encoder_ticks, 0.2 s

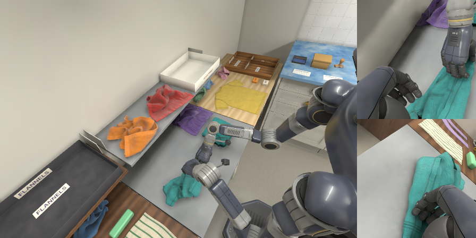R joints 0 28 -19 65 44 -81 -76, 476 -13 24, 0 0 -100, 0 100 0, 40, tips 15 19 124, 21 74 125, 4 74 125, -13 75 122, -28 77 109. L joints 40 20 -44 115 27 -92 -13, 451 152 188, 1 0 -100, -87 50 0, 35, tips 15 -22 124, 21 -72 125, 4 -72 125, -13 -72 122, -28 -74 109. Torso joints 660. Base. Camera 250 497 978, 43 -56 -71, -84 -54 -8
2049,2365,1833,2784,2552,1129,1186,40,15,19,124,21,74,125,4,74,125,-13,75,122,-28,77,109,2499,2281,1549,3354,2358,999,1903,35,15,-22,124,21,-72,125,4,-72,125,-13,-72,122,-28,-74,109,660,0,0,2048

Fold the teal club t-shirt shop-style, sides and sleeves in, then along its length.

2048,2362,1833,2779,2552,1135,1183,40,15,19,124,21,74,125,4,74,125,-13,76,122,-27,77,109,2499,2281,1549,3354,2358,999,1902,35,15,-21,124,21,-72,125,4,-72,125,-13,-72,121,-28,-75,109,660,0,0,2048
